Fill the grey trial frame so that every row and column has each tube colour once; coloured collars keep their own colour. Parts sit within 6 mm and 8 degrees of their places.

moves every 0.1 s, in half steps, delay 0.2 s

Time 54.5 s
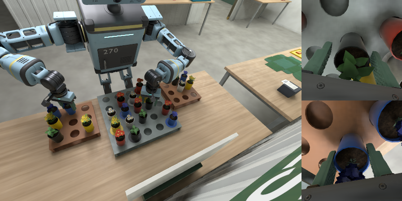C550 R401673367500600501401500515050e330598393 L517673385500600501401500514067e570617440

R500430500 L500414500e506452492
R504420502 L503408504
R517436511 L514428513
R533460518 L526456528
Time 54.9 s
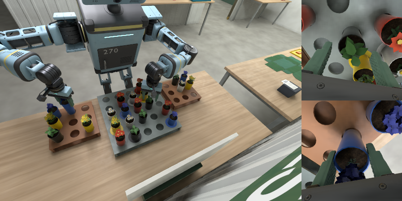C550 R401661367500600501401500515050e329597395 L517659385501600501401500514067e571611439

R557474530e531478455 L546472547
R575482538e549470439 L563480564
R583486545e563466430 L572486571
R585490545e579466429 L572492572500502500500
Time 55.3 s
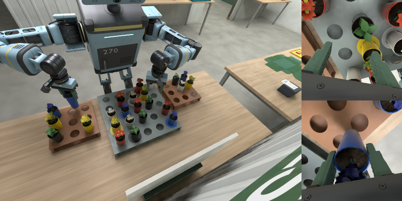C550 R410652373500600501401500515050e332594390 L524649393501600501401500514067e576605445

R583494545e589468432 L571496574
R585494545499500497500e597470438 L572494572
R584498547e603478443 L571502574
R586496546e613476450 L572498572
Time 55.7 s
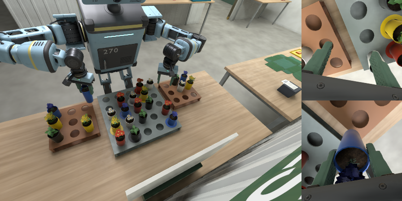C550 R429651383500600501401500515050e350586374 L540647410500600500401500515067e588604465

R585500545e618482459 L572502572
R585500545e621486470 L572500572
R584502547e621490479 L571504574
R585502545e619492489 L570504572
